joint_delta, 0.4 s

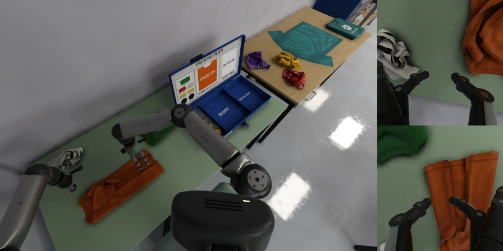R joints 97 3 -113 69 -70 14 -20, 594 -5 94, 0 1 -100, -100 5 0, 35, tips 0 -27 145, 23 103 129, 0 26 147, -23 103 129. L joints 98 40 -113 76 -64 0 120, 678 334 113, 24 5 -97, -96 13 -24, 43, tips 0 31 145, 23 -103 129, 0 -30 147, -23 -98 133. Torso joints 743. Base. Camera 120 30 1053, 38 -36 -85, -66 -75 3

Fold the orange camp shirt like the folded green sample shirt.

R495567540635491421696520t500491500i500500500m500510500r500500500 L541471447524522545265512t500506500i500500500m500494500r500495495 B500500500
